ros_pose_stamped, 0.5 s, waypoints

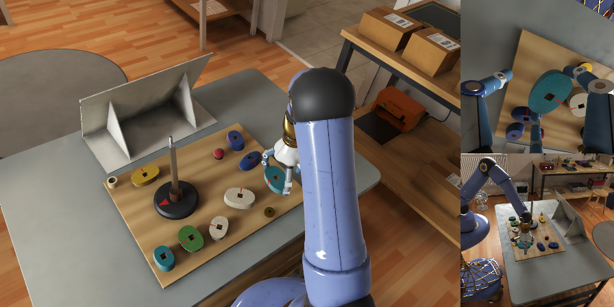R 335 -349 68, 0 0 -100, 44 90 0, 96, tips 0 -53 147, 51 25 147, -51 25 147. Base. Camera 115 278 861, 37 -56 -74, -79 -61 6
pose: {position: {x: 0.3354, y: -0.3494, z: 0.0683}, orientation: {x: 0.226, y: 0.974, z: -0.002, w: 0.000}}
gripper: {position: 0.0956}
thumb: {thumb_x: 0.0000, thumb_y: -0.0535, thumb_z: 0.1467}
index: {index_x: 0.0514, index_y: 0.0249, index_z: 0.1466}
middle: {middle_x: -0.0510, middle_y: 0.0249, middle_z: 0.1466}
base: {forward: 0.0000, left: 0.0000, turn_left: 0.000}

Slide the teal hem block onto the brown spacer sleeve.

pose: {position: {x: 0.4267, y: -0.2531, z: 0.2063}, orientation: {x: 0.199, y: 0.980, z: 0.002, w: -0.002}}
gripper: {position: 0.0807}
thumb: {thumb_x: 0.0000, thumb_y: -0.0532, thumb_z: 0.1467}
index: {index_x: 0.0383, index_y: 0.0221, index_z: 0.1465}
middle: {middle_x: -0.0383, middle_y: 0.0222, middle_z: 0.1465}
base: {forward: 0.0001, left: 0.0002, turn_left: 0.000}
